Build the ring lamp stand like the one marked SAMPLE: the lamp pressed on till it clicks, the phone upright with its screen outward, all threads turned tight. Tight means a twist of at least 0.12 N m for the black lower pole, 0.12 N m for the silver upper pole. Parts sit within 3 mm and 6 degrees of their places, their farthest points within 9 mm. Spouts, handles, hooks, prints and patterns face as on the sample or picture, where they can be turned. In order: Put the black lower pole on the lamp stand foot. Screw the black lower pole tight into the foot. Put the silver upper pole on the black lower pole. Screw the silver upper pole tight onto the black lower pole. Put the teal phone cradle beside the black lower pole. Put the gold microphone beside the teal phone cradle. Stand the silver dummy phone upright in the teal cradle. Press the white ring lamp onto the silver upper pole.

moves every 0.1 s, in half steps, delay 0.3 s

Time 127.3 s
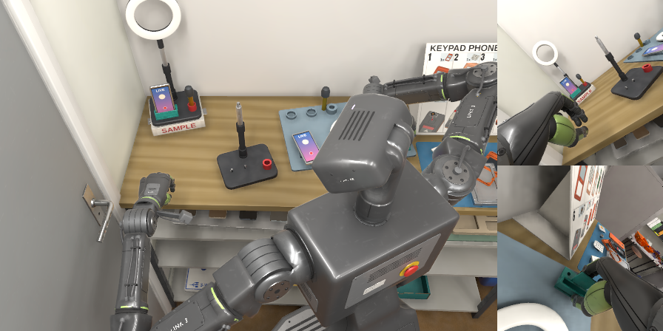C552 R603778493500600501600500496013t515533624i524561625m506561625r490540564l479539558e636697462 L432756429502590543495543410004t515463624i524444625m506444625r490460566l478461560e432736313

Rr500500497
hold
R501496498r500501497l500500498
R501488498
R501478498
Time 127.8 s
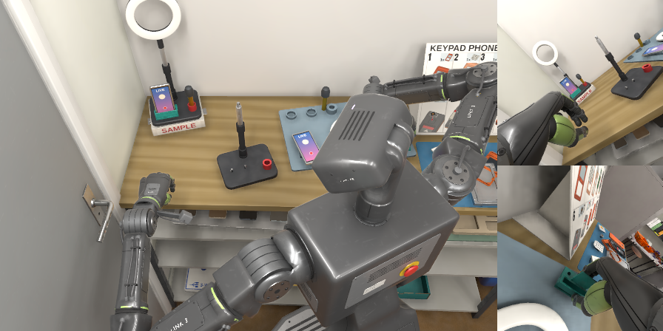C552 R603778493500600501600500496013t515533624i523561625m507561625r490540559l480539554e636697462 L432756429502590543495543410004t515463624i524444625m506444625r490460566l478461560e432736313

R501474498r499501499l500501499
R501476498
R501484498
R501492498r500501499l500501499
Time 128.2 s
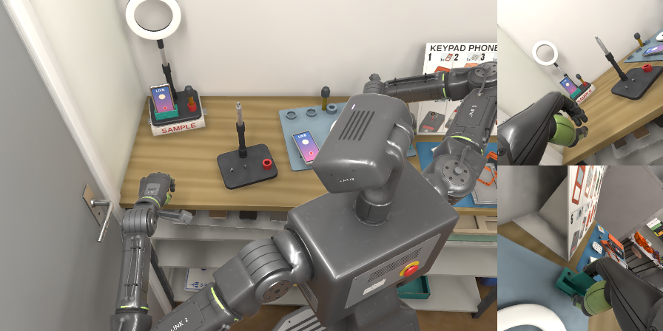C552 R603775493500600501600500496013t515533624i523561625m506561625r490541558l479539552e637696461 L432756429502590543495543410004t515463624i524444625m506444625r490460566l478461560e432736313

R501496498
hold
Ri499491497r500502499l500501499
hold
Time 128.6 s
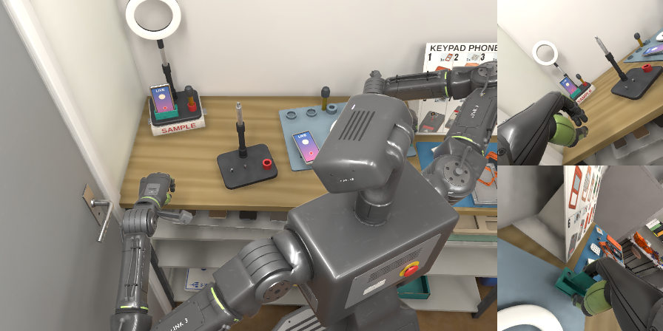C552 R603773493500600501600500496013t515533624i523561625m507561625r490542556l478541551e638695461 L432756429502590543495543410004t515463624i524444625m506444625r490460566l478461560e432736313

R501496498
R497490498500496500500
R491480496500488500500
R470474490500478500500
R450472485502470501500
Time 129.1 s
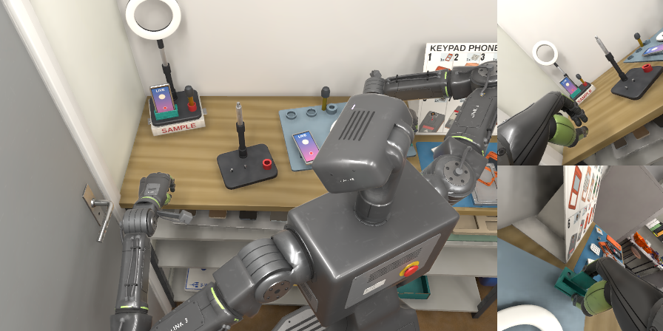C552 R602772493500600500600500497013t515533624i523561625m507561625r490543556l478542550e638695461 L432756429502590543495543410004t515463624i524444625m506444625r490460566l478461560e432736313

R435478482502466501500
R426484481500464500500e458480521
R423488479500462500500
R423490479502462501500
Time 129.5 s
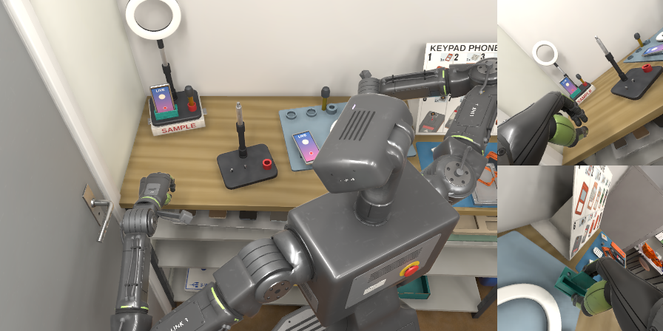C552 R593767490500600501598500517013t515533624i523561625m507561625r490543556l478542550e634692462 L432756429502590543495543410004t515463624i524444625m506444625r490460566l478461560e432736313

R424492477502462501500
R424496477502462501500
R421496478500464500500e438486519
R420496477500464500500e430486517
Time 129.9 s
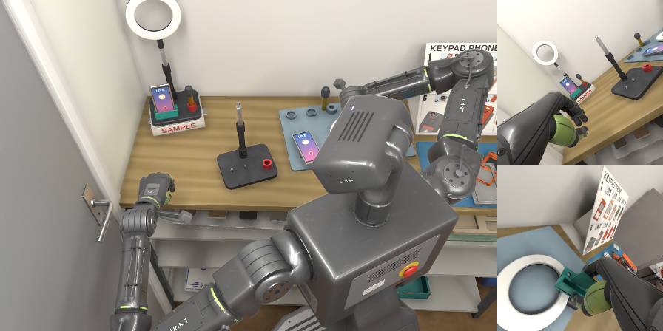C552 R576765486500600502590500544013t515533624i523561625m507561625r490543556l478542550e623689467 L432756429502590543495543410004t515463624i524444625m506444625r490460566l478461560e432736313

R418496476502462501500e432490513
R419498474502462501500e434494510
R416496475502462501500
R418496476500462500500
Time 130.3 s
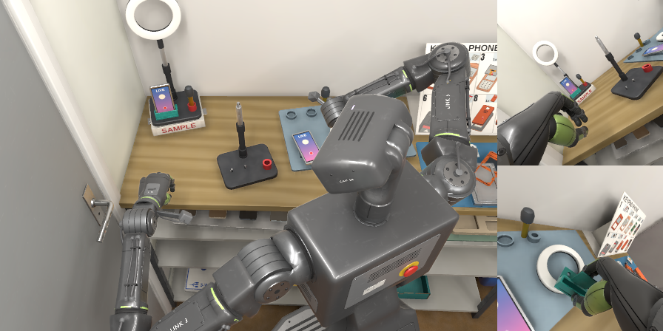C552 R559765481499600502574499567013t515533624i523561625m507561625r490543556l478542550e609687471 L432756429502590543495543410004t515463624i524444625m506444625r490460566l478461560e432736313

R416496475500464500500
R415496473502464501500e430494498
R414496475503462499500e429494495
R414494475501462498500e432496492
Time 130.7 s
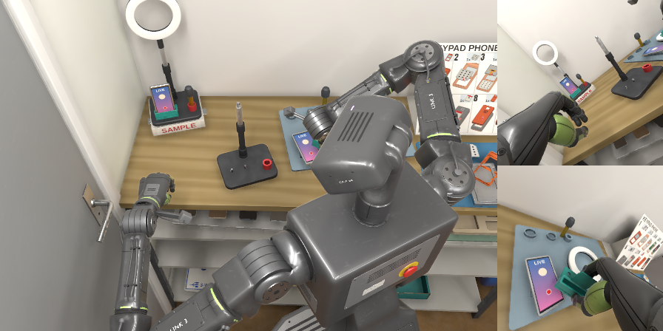C552 R540764476499600503553498585013t515533624i523561625m507561625r490543556l478542550e594687472 L432756429502590543495543410004t515463624i524444625m506444625r490460566l478461560e432736313

R412496474500462500500e434498488
R411496476502462501500
R409494475503464499500
R408494474501464498500
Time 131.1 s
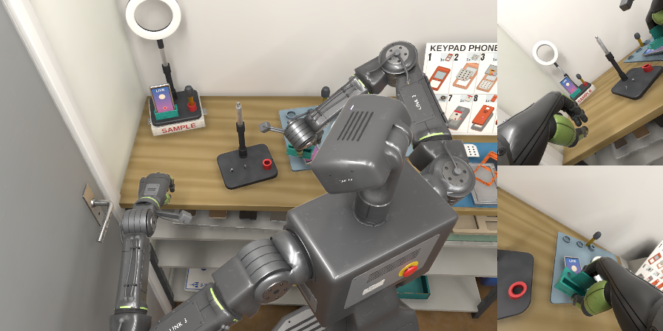C552 R521764470500600503527497596013t515533624i523561625m507561625r490543556l478542550e579686470 L432756429502590543495543410004t515463624i524444625m506444625r490460566l478461560e432736313

R406494475501462498500e440500478
R406496475500462500500e440504475
R413498477500464500500e446508477
R420504480501468498500e450512477
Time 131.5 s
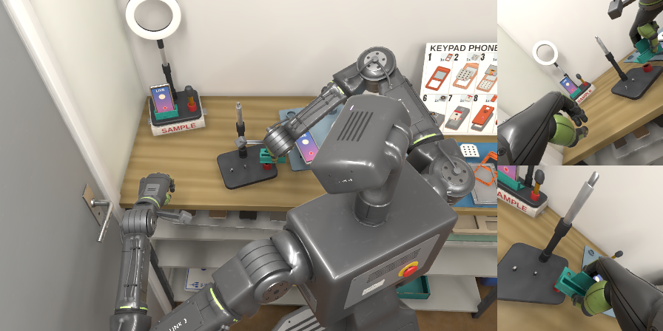C552 R500763465500600504499496600013t515533624i523561625m507561625r490543556l478542550e565686466 L432756429502590543495543410004t515463624i524444625m506444625r490460566l478461560e432736313

R442512486501476498500e461516482
R465520492500482500500
R486522496
R498518499e498526503
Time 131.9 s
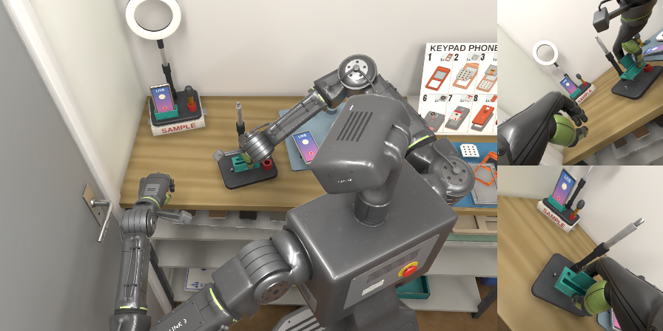C552 R483765461501600504476496597013t515533624i524561625m507561625r490543556l478542550e555688461 L432756429502590543495543410004t515463624i524444625m506444625r490460566l478461560e432736313

R503510499e501526506
R504504500e506520506
R503500499e499514502
Re500504500
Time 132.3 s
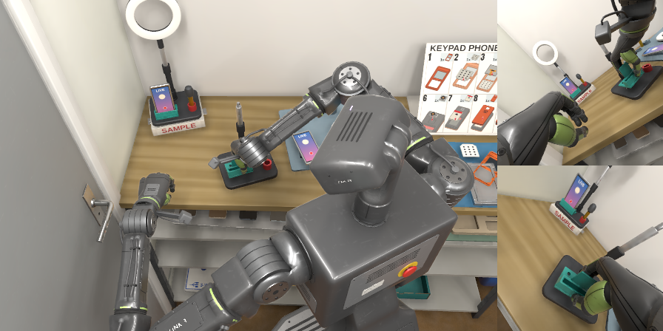C552 R481769460501600504472497596013t515533624i524561625m507561625r490543556l478542550e554693462 L432756429502590543495543410004t515463624i524444625m506444625r490460566l478461560e432736313

hold
hold
hold
hold
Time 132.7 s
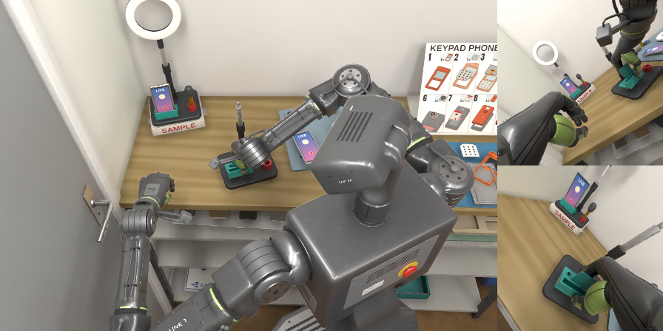C552 R481770460501600504472496596013t515533624i524561625m507561625r490543556l478542550e554695462 L432756429502590543495543410004t515463624i524444625m506444625r490460566l478461560e432736313

R504498500
R506498502
hold
Ri499491497m499492498
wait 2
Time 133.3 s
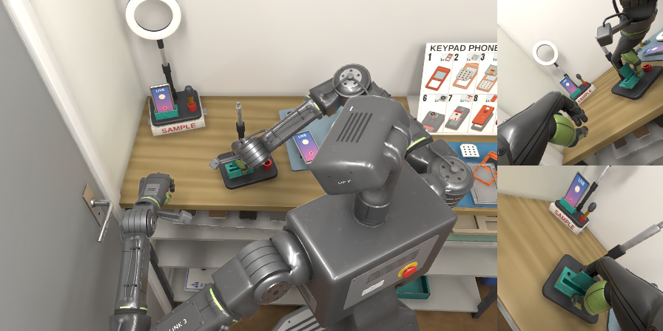C552 R481769461501600504472496596013t515533624i524561625m507561625r490543556l478542550e555695462 L432756429502590543495543410004t515463624i524444625m506444625r490460566l478461560e432736313

R502500501498500503500
R502506504495500504500
R504510505493500503500
R504510505493500503500
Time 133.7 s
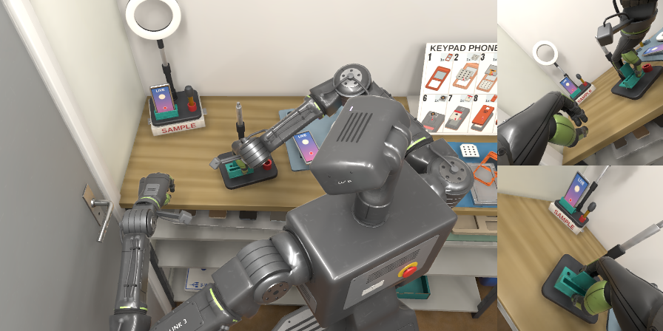C552 R481769461500600504472496596013t515533624i524561625m506561626r490543556l478542550e555695462 L432756429502590543495543410004t515463624i524444625m506444625r490460566l478461560e432736313

R503510502
R503510499
R501508498
R501506498
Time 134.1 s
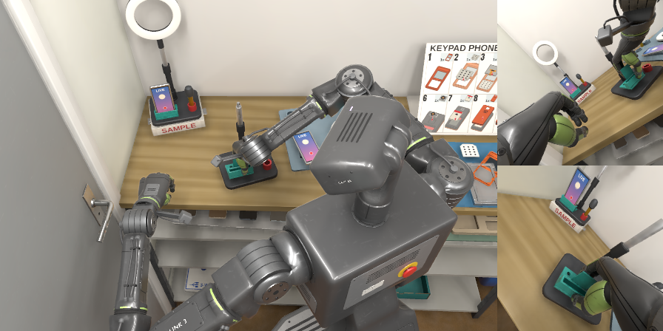C552 R481772462498600499473500596013t515533624i524561625m506561626r490543556l478542550e557697464 L432756429502590543495543410004t515463624i524444625m506444625r490460566l478461560e432736313

hold
R504500498
hold
hold
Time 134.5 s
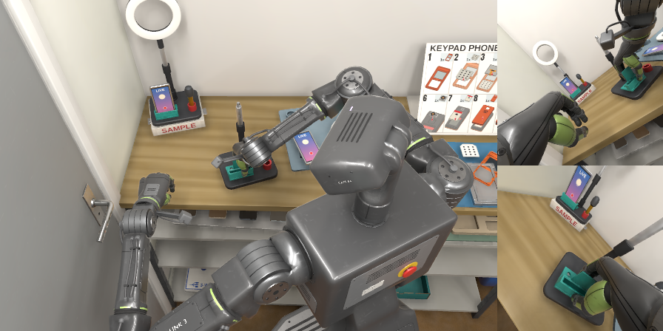C552 R481774462498600499472500596013t515533624i524561625m506561626r490543556l478542550e556698464 L432756429502590543495543410004t515463624i524444625m506444625r490460566l478461560e432736313

hold
hold
hold
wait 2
R502504497
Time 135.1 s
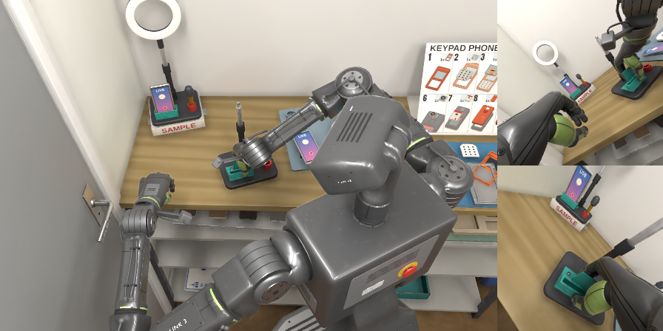C552 R481774462498600499472500596013t515533624i524561625m506561626r490543556l478542550e557698464 L432756429502590543495543410004t515463624i524444625m506444625r490460566l478461560e432736313

R502510497
hold
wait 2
R503502499
R503504499m500491496
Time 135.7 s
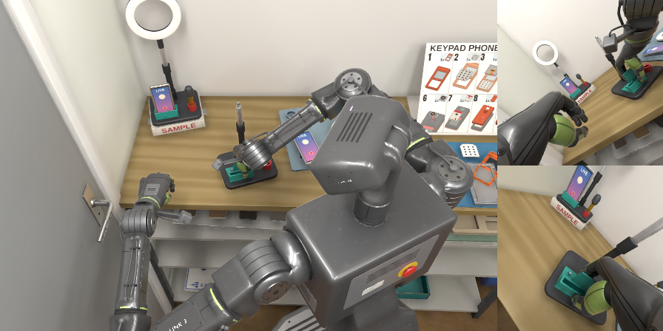C552 R481776461498600499472500596013t515533624i524561625m506561626r490543556l478542550e556699463 L432756429502590543495543410004t515463624i524444625m506444625r490460566l478461560e432736313

R504506498
R504506498
hold
hold
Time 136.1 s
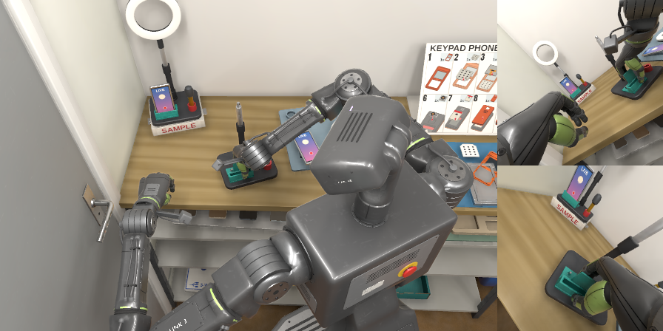C552 R481776461498600500472500596013t515533624i524561625m506561625r490543556l478542550e556700464 L432756429502590543495543410004t515463624i524444625m506444625r490460566l478461560e432736313

Rt501509498i499496499m499496499
Rt500501500i500500501m500499500
Rt500498500i500502500m500502500
Rt500496500i500504500m500504500
R503504499t500490500i500510499m500510500r500499502l500499501
Ri500510499m500511499r500496504l501498505
Rt500494500i500509500m500511500r500499505l500499504
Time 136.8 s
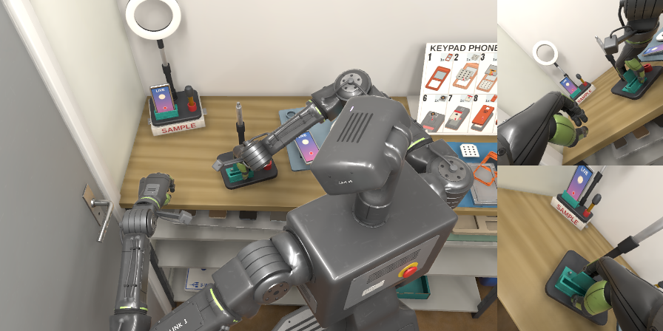C552 R481777461498600499472500596016t515531624i524563626m506563626r490543556l478542550e556700463 L432756429502590543495543410004t515463624i524444625m506444625r490460566l478461560e432736313

Ri500503500m500507500r500499503l501498504
R504488500i500499500r500500506l500499504
R504474500l501499504
R503454502i500499500m500500501l500500504
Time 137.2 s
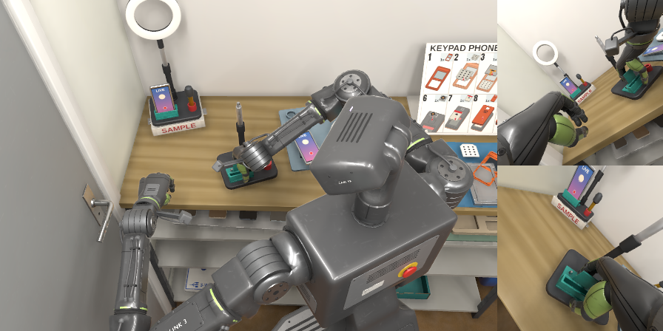C552 R481777461498600499472500596035t515523624i524573625m506572624r490541560l478540554e556700463 L432756429502590543495543410004t515463624i524444625m506444625r490460566l478461560e432736313

R503434499m500497500r500500502l501500502e507460500
R504426498m500496500e508452498
R505432496
R518452498
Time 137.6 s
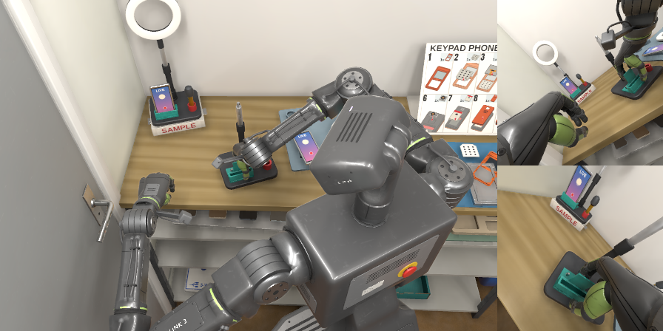C552 R481771462498600499473500596036t515522624i524572625m506575625r490541565l478539559e558695464 L432756429502590543495543410004t515463624i524444625m506444625r490460566l478461560e432736313

R542474498500498500500
R566488512t500493500i500507500m500506500
R585492538503498499500e578486527
R591492559503496499500e595484526
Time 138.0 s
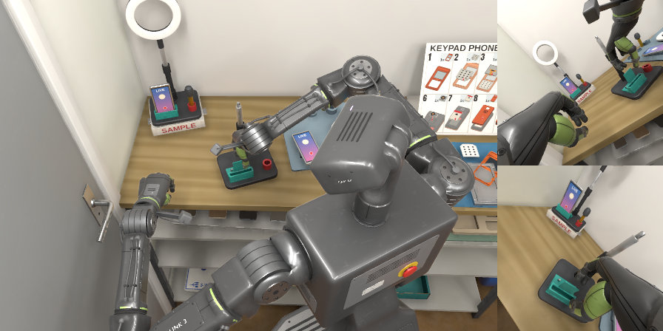C552 R483759461498600499472500596035t515522624i524572625m506572625r490541566l479539560e562689465 L432756429502590543495543410004t515463624i524444625m506444625r490460566l478461560e432736313

R588488571m500502500e598490521
R582486576e600494515
R578484582501498498500e596494507
R574484584501496498500e592500502
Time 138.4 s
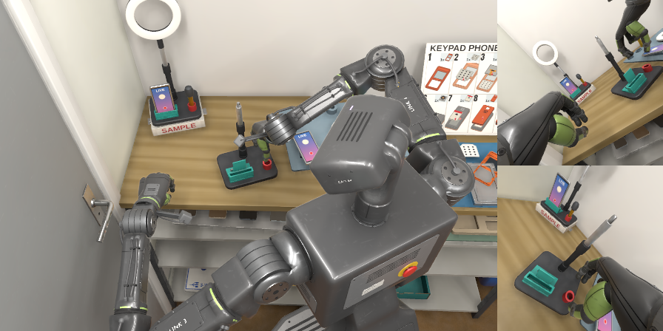C552 R501757470498600501470499595047t515516624i524578625m506578625r490541566l479539560e582686471 L432756429502590543495543410004t515463624i524444625m506444625r490460566l478461560e432736313

R573484585e588502497
R572484587500498500500e576500492
R570484588500496500500
R570486591
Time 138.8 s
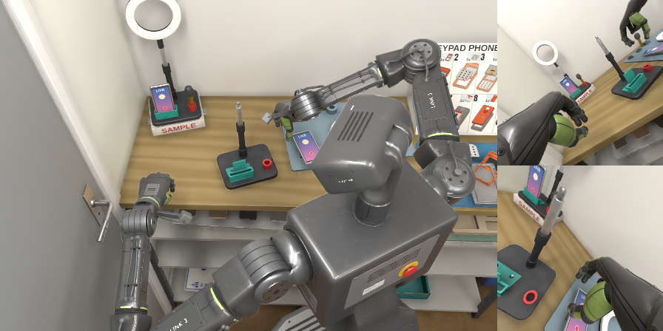C552 R517754488499600501468499595048t515515624i524579625m506578625r490541566l479539560e602686471 L432756429502590543495543410004t515463624i524444625m506444625r490460566l478461560e432736313

R570488591500498500500
R567490591500498500500
R566492590501496498500e529508492
R561498582e520506494
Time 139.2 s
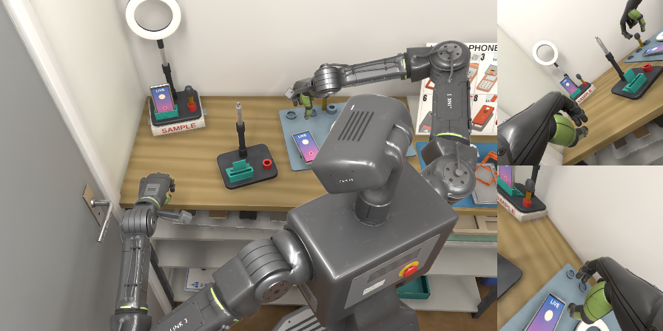C552 R531751508498600501466499594048t515515624i524579625m506578625r490541566l479539560e616687469 L432756429502590543495543410004t515463624i524444625m506444625r490460566l478461560e432736313

R553502572500498500500
R537508553
R524510530
R511508512
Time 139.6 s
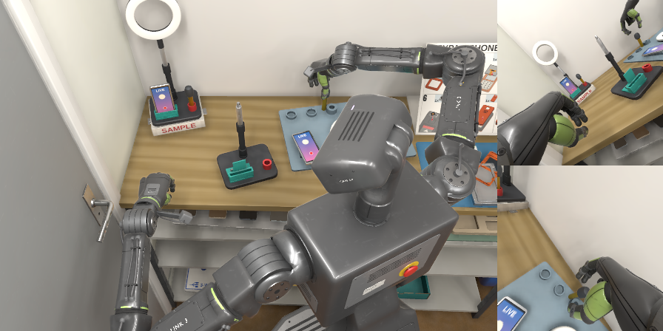C552 R544750526499600500464499593048t515515624i524579625m506578625r490541566l479539560e622689468 L432756429502590543495543410004t515463624i524444625m506444625r490460566l478461560e432736313

R505504503
hold
R501498498500498500500
hold
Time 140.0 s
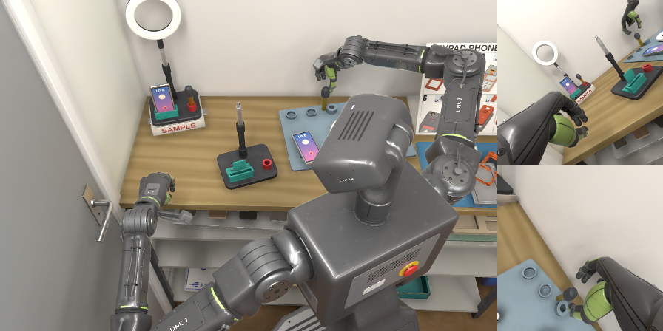C552 R549753533499600500464500593048t515515624i524579625m506578625r490541566l479539560e622691468 L432756429502590543495543410004t515463624i524444625m506444625r490460566l478461560e432736313

R501498498500500500500
hold
hold
hold
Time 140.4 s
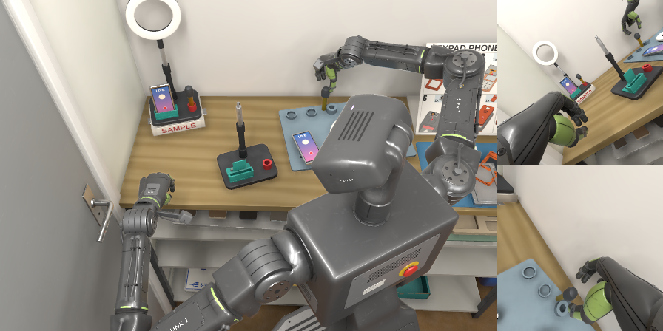C552 R549753533499600500463500593048t515515624i524579625m506578625r490541566l479539560e622691468 L432756429502590543495543410004t515463624i524444625m506444625r490460566l478461560e432736313

R502508501t500501500
R502520501t501505500i499498500m500498500
R502536501t500505500i500496500m500496500
R503542499i500495500m500495500
R501534498t500504500m500495500
R501520498i500496500m500495500
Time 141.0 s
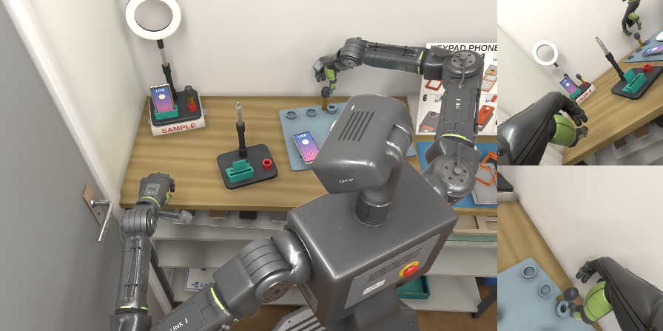C552 R548756533499600500463500593045t515518624i524578625m506577625r490541566l479539560e621693469 L432756429502590543495543410004t515463624i524444625m506444625r490460566l478461560e432736313

R501508498t500503500i500496500m500495500
Rt500503500i500496500m500496500
Rt500503500i500496500m500495500
Rt500503500i500496500m500495500
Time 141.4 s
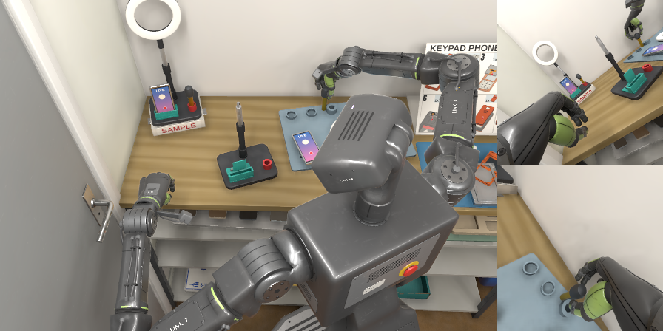C552 R548763533499600500463500593035t515522624i524573625m506571625r490541566l479539560e621696469 L432756429502590543495543410004t515463624i524444625m506444625r490460566l478461560e432736313

Rt500503500i500496500m500495500
Rt500499500i500496500m500501500
R501496498i500496500m500501500
R501490498i500496500
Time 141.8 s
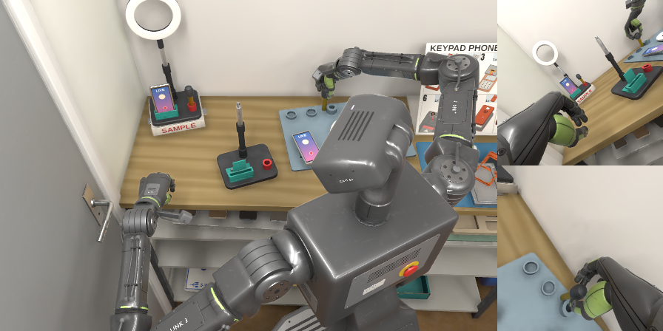C552 R548763533499600500463500593027t515525624i524568625m506566625r490541566l479539560e621696469 L432756429502590543495543410004t515463624i524444625m506444625r490460566l478461560e432736313

R501480498i500496500e498486499
R503468499i500496500
R501462498i500496500
R501470498i500496500
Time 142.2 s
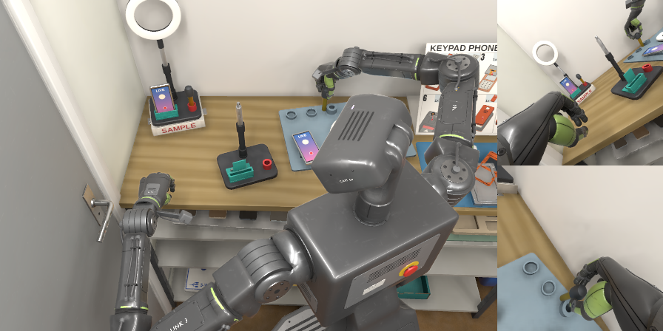C552 R548762533499600500463500593026t515523624i524563625m506567625r490541566l479539560e621695469 L432756429502590543495543410004t515463624i524444625m506444625r490460566l478461560e432736313

R503480499i500496500
R503488499i500496500
R503492499i500496500
Ri500495500
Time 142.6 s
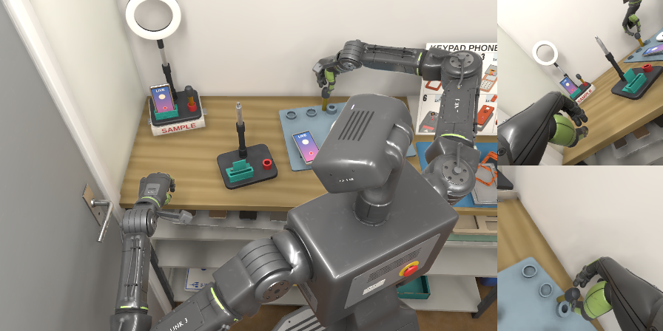C552 R548755533499600500463500593024t515524624i524558625m506567625r490541566l479539560e621692468 L432756429502590543495543410004t515463624i524444625m506444625r490460566l478461560e432736313

Ri500495500
Rt500507499i499498499m500496499
Rt500505500i500498500m500495500
Rt500505500i500499500m500495500
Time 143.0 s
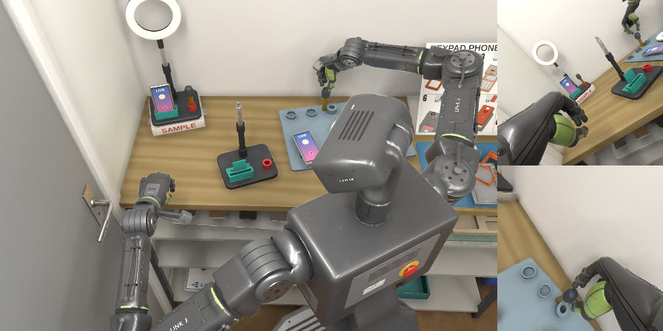C552 R548754534499600500463500593021t515524624i524553625m506567625r490541566l479539560e621692468 L432756429502590543495543410004t515463624i524444625m506444625r490460566l478461560e432736313

Rt500504500m500496500
Rt500504500m500495500
Rt500504500m500495500
Rt500504500m500495500
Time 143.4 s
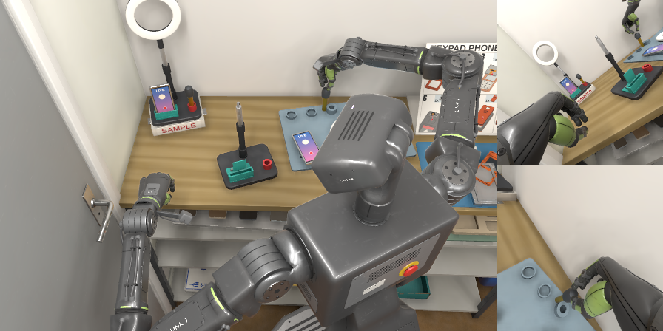C552 R548754534499600500463500593012t515529624i524551625m506562625r490541566l479539560e621692468 L432756429502590543495543410004t515463624i524444625m506444625r490460566l478461560e432736313

Rt500504500m500495500
Rt500504500m500495500
Rt500496501i500508501m500508500
Rt500483500i502523500m500520499
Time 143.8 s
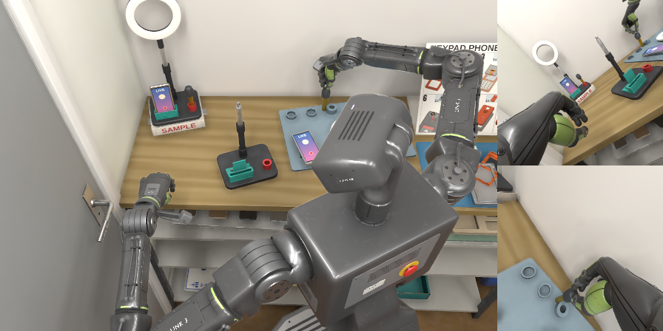C552 R548754534499600500463500593004t515534624i524550625m506556625r490541566l479539560e621692468 L432756429502590543495543410004t515463624i524444625m506444625r490460566l478461560e432736313

Rt500482500i500521501m500522500
Ri499518499m500515500
hold
hold
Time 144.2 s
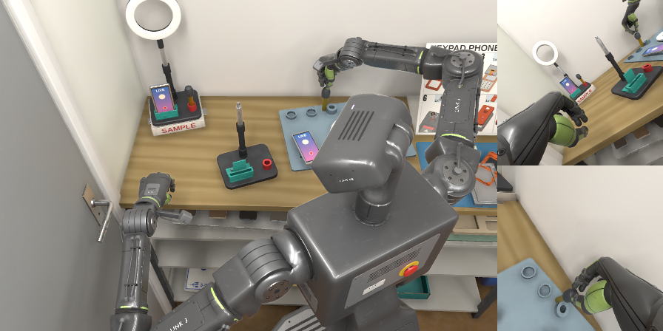C552 R548754534499600500463500593023t515527625i525563626m506566625r490541566l479539560e621692468 L432756429502590543495543410004t515463624i524444625m506444625r490460566l478461560e432736313

Ri500502500
hold
hold
R502506497
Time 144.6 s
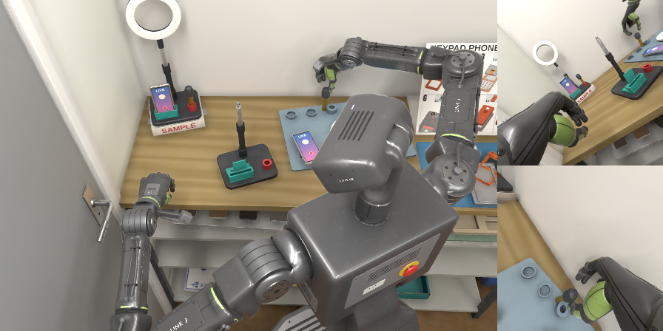C552 R548754534499600500463500593044t515517624i523576625m506576625r490541566l479539560e621692468 L432756429502590543495543410004t515463624i524444625m506444625r490460566l478461560e432736313

R502516494
R503528495
R503534495t500505500i500495500m500495500
R502528497
R502518497m500495500
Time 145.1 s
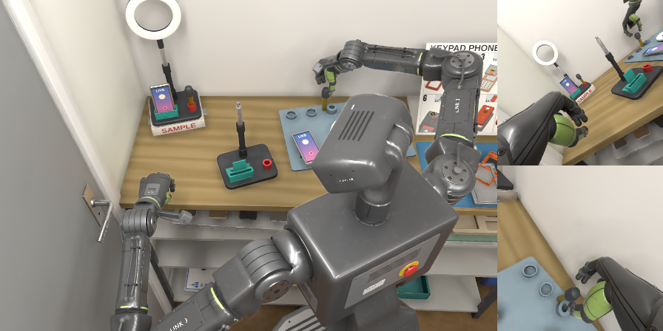C552 R549758533499600500463500593044t515517624i523576625m506576625r490541566l479539560e621693469 L432756429502590543495543410004t515463624i524444625m506444625r490460566l478461560e432736313

R501506498t500504500i500495500m500495500
Rm500495500
Rt500503500i500495500m500495500
Rt500504500i500495500m500495500
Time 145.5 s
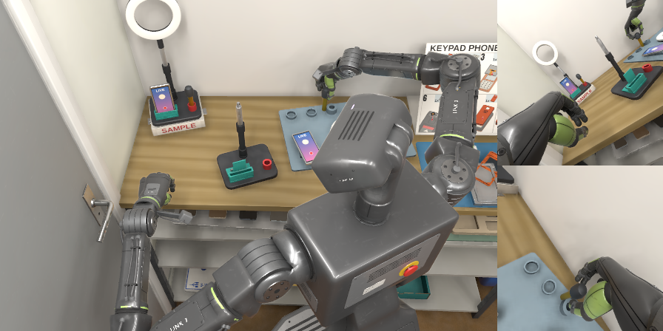C552 R549763533499600500463500593033t515522624i523571625m506570625r490541566l479539560e621696469 L432756429502590543495543410004t515463624i524444625m506444625r490460566l478461560e432736313

Ri500495500m500495500
Rt499499500i500495500m500499500
Ri500495500
Rt500501500i500499500m500498499
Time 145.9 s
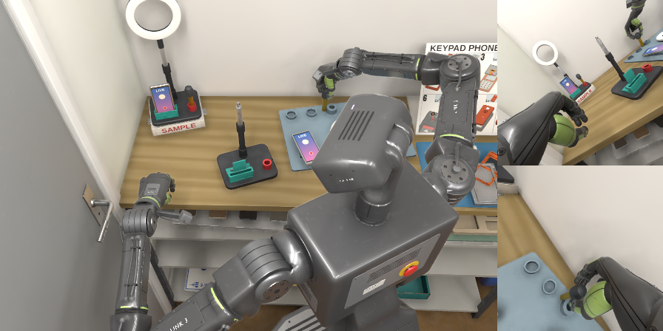C552 R549763533499600500463500593025t516525624i523564625m506566626r490541566l479539560e621696469 L432756429502590543495543410004t515463624i524444625m506444625r490460566l478461560e432736313

Rt501510498i500499499m500495498r500500499l500500499
Rt502516497i499497499m500493498r500500497l500500497
Ri499495499l501500497
Rt501513497i499494498r500500497
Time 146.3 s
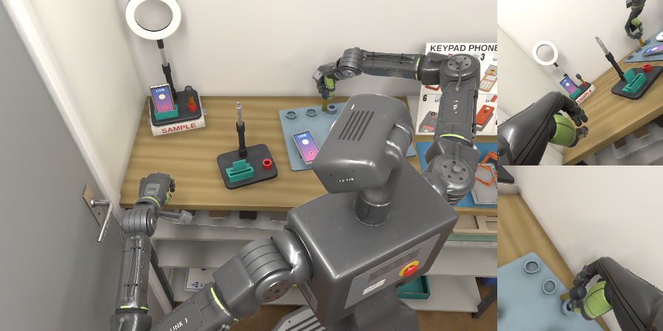C552 R549763533499600500463500593024t515524625i524562625m506565625r490541566l479539559e621695469 L432756429502590543495543410004t515463624i524444625m506444625r490460566l478461560e432736313

Rt500512497m499492497r500500497l501501497
hold
Rr500500497
R503490499m500492497r500500497l500500498
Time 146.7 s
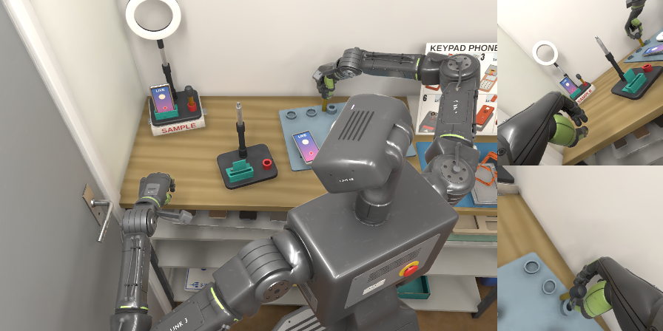C552 R549763533499600500463500593022t516527624i524562625m506565626r490540562l480539556e621695469 L432756429502590543495543410004t515463624i524444625m506444625r490460566l478461560e432736313

R503480499
R501468498r499501497l500500498
R501462498e499480497
R501468498
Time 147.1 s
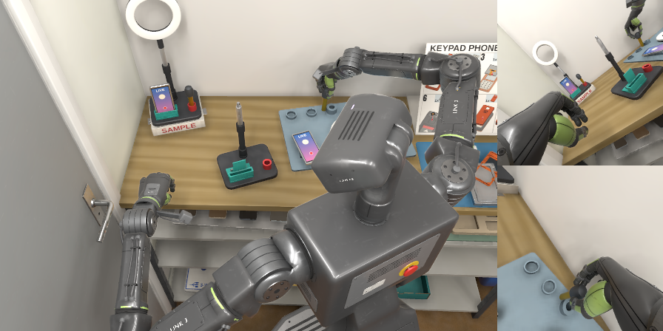C552 R549761533499600500463500593022t516526624i524562625m506565625r491540559l479540553e621695469 L432756429502590543495543410004t515463624i524444625m506444625r490460566l478461560e432736313

R501478498t500513497r500501499l500501499
R501488498
R503492499
Rr500501499l500501499
